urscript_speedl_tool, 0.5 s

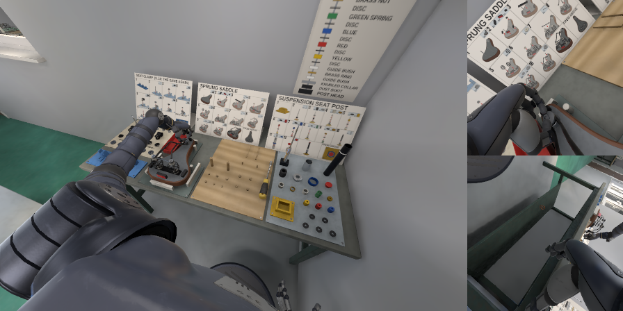R 234 747 -11, 52 30 80, -86 22 47, 96, tips 15 -12 123, 21 106 124, 4 106 125, -13 107 122, -28 104 102. L -259 585 633, 0 100 0, -61 0 -79, 5, tips 18 -32 106, 19 -59 108, 7 -45 63, -10 -43 56, -22 -41 51. Head 32 49. Camera 1449, 0 75 66, 100 0 0

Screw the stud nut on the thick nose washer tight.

speedl(in_tool([0.000, 0.000, 0.000, 0.00, 0.00, 0.00]), a=5) # right
rq_move(0) # right
set_thumb([0.000, 0.000, 0.000]) # right
set_index([0.000, 0.000, 0.000]) # right
set_middle([0.000, 0.000, 0.000]) # right
set_ring([0.000, 0.000, 0.000]) # right
set_little([0.000, 0.000, 0.000]) # right
speedl(in_tool([-0.004, 0.008, 0.001, 0.00, 0.00, -1.91]), a=5) # left
rq_move(246) # left
set_thumb([-0.002, -0.006, 0.000]) # left
set_index([-0.001, 0.003, 0.000]) # left
set_middle([0.000, 0.002, 0.017]) # left
set_ring([0.000, 0.004, 0.014]) # left
set_little([0.000, 0.003, 0.011]) # left
set_head([0.00, 0.00])
